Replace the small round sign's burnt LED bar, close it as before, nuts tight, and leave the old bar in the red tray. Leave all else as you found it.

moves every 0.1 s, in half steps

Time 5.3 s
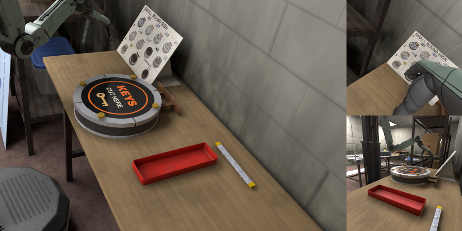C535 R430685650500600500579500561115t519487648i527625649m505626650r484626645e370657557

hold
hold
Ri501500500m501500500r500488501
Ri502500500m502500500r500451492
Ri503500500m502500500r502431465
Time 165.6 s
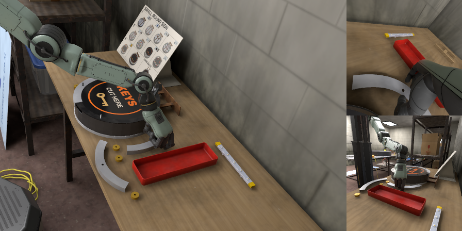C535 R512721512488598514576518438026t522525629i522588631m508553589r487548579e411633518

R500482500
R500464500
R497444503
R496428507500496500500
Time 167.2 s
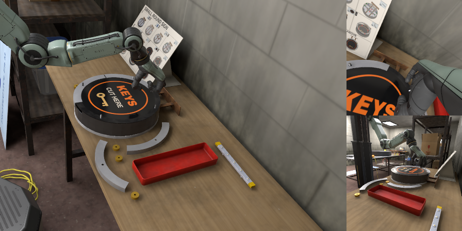C535 R497691556484599498595516529026t522525629i522588631m508553589r487549580e395647529

R471496583500448500500
R471496583501448498500
R471496581502448499500
R471494581502448501500
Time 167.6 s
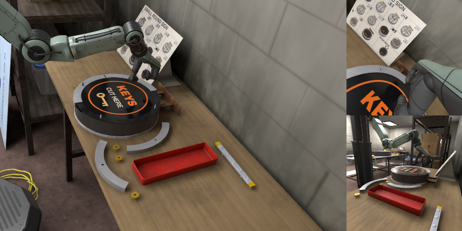C535 R490691574488599492576515563026t522525629i522588631m508553589r487549580e396646534

R471492581500448500500
R471496581500448500500
R472502579500450500500
R473520577500452500500
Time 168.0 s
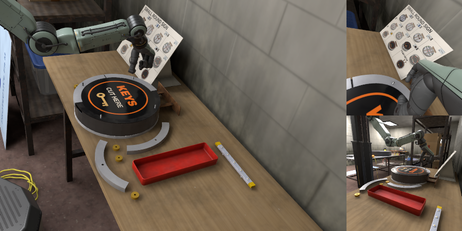C535 R483690594493599486542516590026t522525629i522588631m508553589r487549580e399641541

R478534560501462498500
R488544534502478499500
R495538511
R500518500
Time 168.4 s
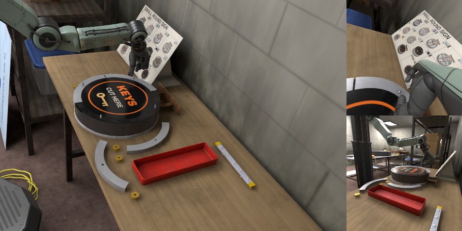C535 R481699600495599486528515595026t522525629i522588631m508553589r487549580e401638545

R501504498
R501500498500500500500
hold
R500500500
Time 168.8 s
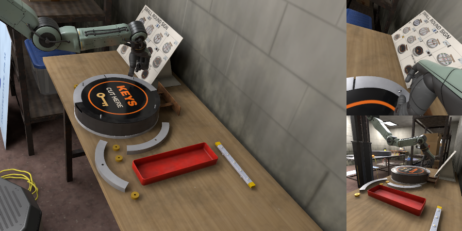C535 R481699600495599486528515595026t522525629i522588631m508553589r487549580e401638545

R500508500
R500522500
R500534500
R499534502500502500500
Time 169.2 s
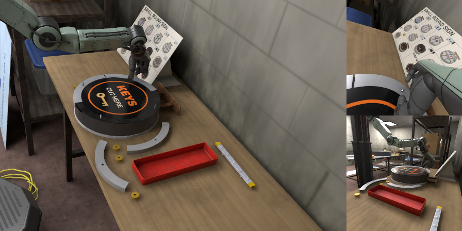C535 R481704600495599486528515595026t522525629i522588631m508553589r487549580e401638545

R499526502
R500512500
hold
hold
hold
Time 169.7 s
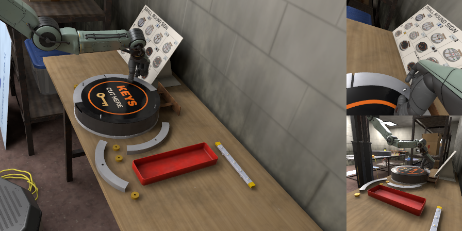C535 R481707600495599486529515595026t522525628i522588631m508553589r487549580e401638546

Rt500503500i500497500
Rt500505500i500495500
Ri501495500
Rt500503500i501495500
Rt500502500i501495500
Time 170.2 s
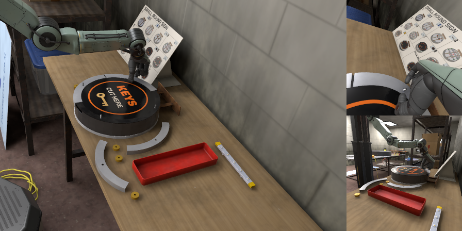C535 R481706600495599486529515595019t522529628i523582631m508553589r487549580e401638546

Rt500502500i500495500
Rt500503500i500495500
Rt500503500i500495500
Rt500501500i500498499
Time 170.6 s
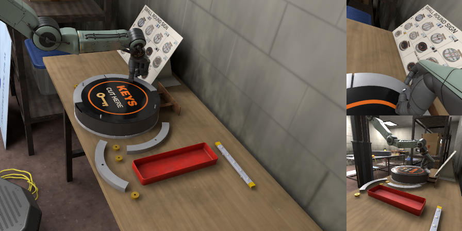C535 R481706600495599486529515595014t522531629i523577631m508553589r487549580e401638546

Rt500505498i501495497m500500497r500500497
Rt501508497i502491495m500500496r500500496
Rt501509496i502490495m500500496
R500500500t501510496i502488495m500500496r500500497
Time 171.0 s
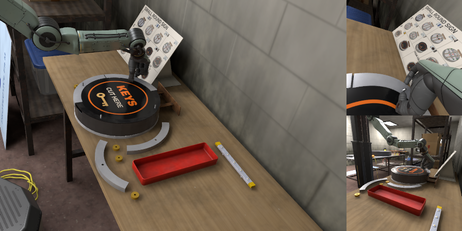C535 R481706600495599486529515595014t522532629i524578631m508553585r487549576e401638546

R500496500m500500496r500500497
R501488498501498498500m500500496r500500497
R501478498m500500496r500501497
R501472498m500500496r500501497
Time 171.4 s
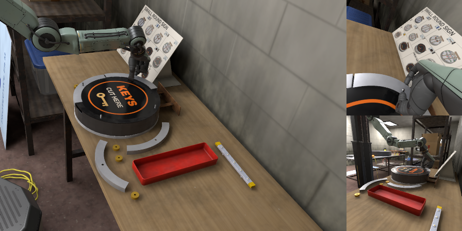C535 R481703600496599486528514595014t523532630i523577631m508553580r487549572e400639545

R500472500
R500478500m500501497r500501497
R500488500
hold
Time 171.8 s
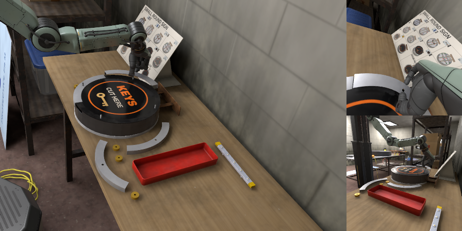C535 R481699600496599486528515595014t523532630i523577631m508554576r487550568e400639545

Rr500501499
hold
R498494501
R494482505500498500500
R478482516498488501500
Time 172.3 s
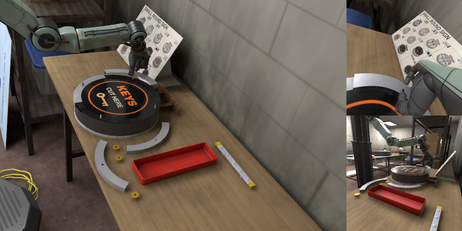C535 R481698600496599486528515595014t523532630i523577631m508554576r487551568e400639545

R452498534497474503500
R433514549497464503500
R423522556497458503500
R422526558497458503500
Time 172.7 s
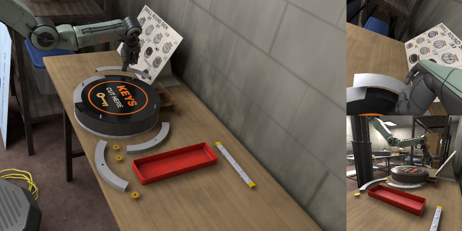C535 R470699608498599483507517598014t523532630i523577631m508554576r487551568e396640550

R423530556499458504500
R429538550499462504500
R442556541499470504500
R460566528499478502500
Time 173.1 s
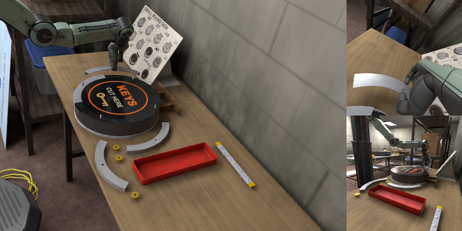C535 R452709621501598481475519595014t523532630i523577631m508554576r487551568e393640557

R481564513
R498550501
R501534498
R501518498
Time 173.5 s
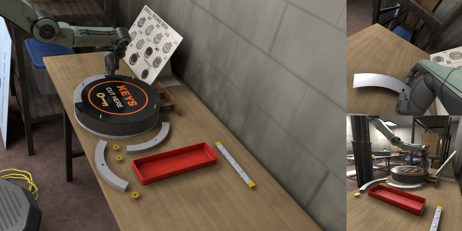C535 R450720622502598481470519594014t523532630i523577631m508554576r487551568e394637559

R500506500500500500500
hold
hold
Rt500509496i502491497
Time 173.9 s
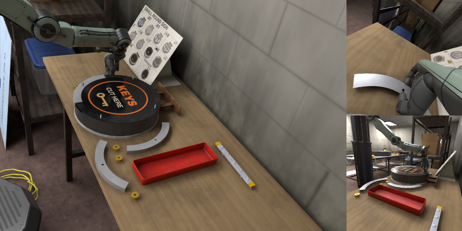C535 R450721622502598481470519594014t523532630i523577631m508554576r487551568e394637560

R500500500t500503499i501496499
Rt500499500i499500500
Ri499501500
Ri500502500
Rt500498500i500502500
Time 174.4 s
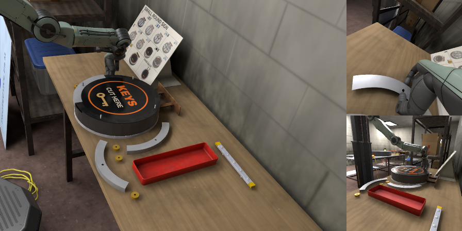C535 R450721622502598481470519594015t523531630i523578631m508554576r487551568e394637560

Rt500497500i499503500m500500501r500500501
Rt500494499i499507499m500499506r500498505
Rt500493500i499509499m500498509r500499506
Rt499496499m500499509r500499507
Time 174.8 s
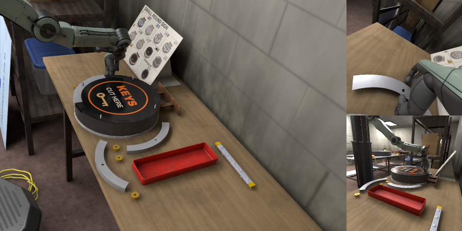C535 R450721622502598481470519594023t523526629i523584631m508553580r487550571e394637560

Rt500499500i500503500m500500507r500499506
Rr500499505
Rt500501500r500499503
Rm500500501
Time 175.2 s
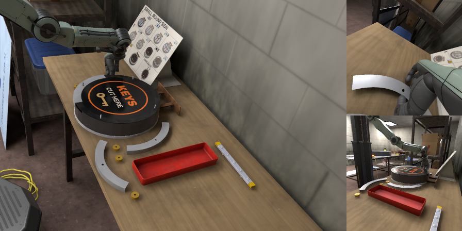C535 R450721622502598481470519594027t522524629i522588630m508552589r487549579e394637560

R500498500
R500486500
R500470500
R499450498501504498500
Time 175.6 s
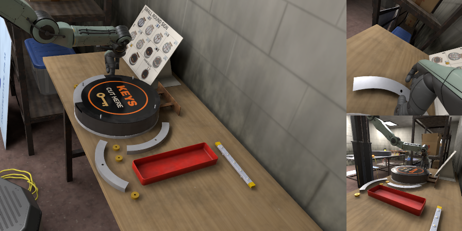C535 R450716622502598481471519594027t522525629i522588630m508552589r487548579e393638559

R498434493501508498500
R495434488502512499500
R493446481503520497500
R489460476504526495500
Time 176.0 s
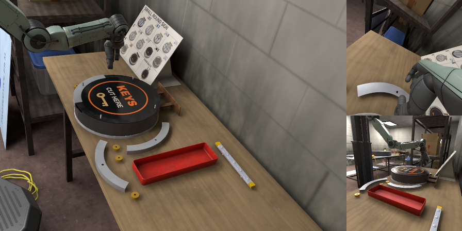C535 R449703619503599483483517597027t522525629i522588630m508552589r487548579e387646554

R488466471506532493500
R485472466506538493500
R482478461507544492500
R481486459509548490500
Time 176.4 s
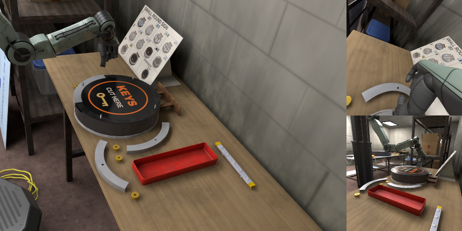C535 R446697612505599488513511598027t522525629i522588630m508552589r487548579e375656545

R482492457509548490500
R482496457507548492500
R481496459507548490500
R480496461507546490500
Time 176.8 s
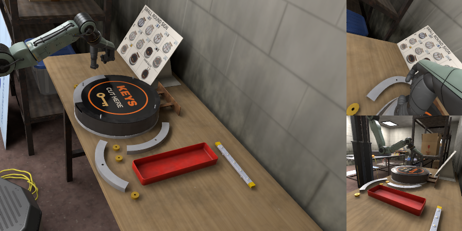C535 R442696604508599492544504589027t522525629i522588630m508552589r487548579e360665535

R481496459507546490500
R481498459507548490500
R481498459507548490500
R480496461507548490500
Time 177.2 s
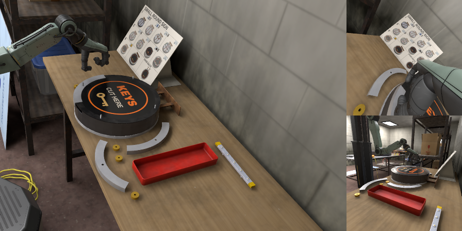C535 R438695594514599495576493564027t522525629i522588630m508552589r487548579e346669527

R482496461507546490500
R480498461507546490500
R481498459508548488500
R481498459507548490500
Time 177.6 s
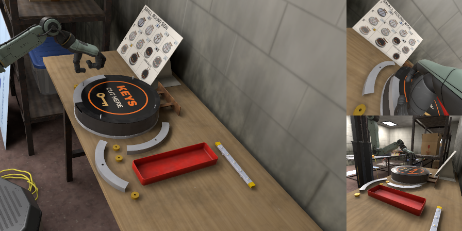C535 R434694585520598495593482532027t522525629i522588630m508552589r487548579e335671520

R480496461507546490500
R482496461507548490500
R482498461507548490500
R480506461507548492500
